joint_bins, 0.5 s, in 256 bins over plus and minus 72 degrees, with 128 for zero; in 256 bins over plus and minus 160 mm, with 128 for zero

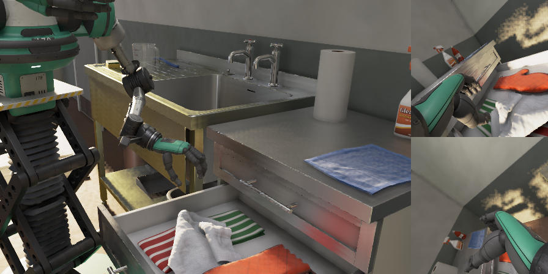R joints 39 53 -14 133 -126 53 -66, 485 -100 674, 32 94 -12, 94 -33 -12, 96, tips 15 -12 123, 21 106 124, 4 106 125, -13 107 122, -28 104 102. L joints 7 35 -47 108 -40 -68 92, 464 184 188, 46 11 -88, -81 -37 -46, 56, tips 15 -11 124, 21 -82 126, 4 -82 126, -12 -83 122, -28 -84 109. Torso joints 297. Camera 1075 -545 651, -57 75 -34, 79 61 1

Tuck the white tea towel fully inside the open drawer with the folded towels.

done
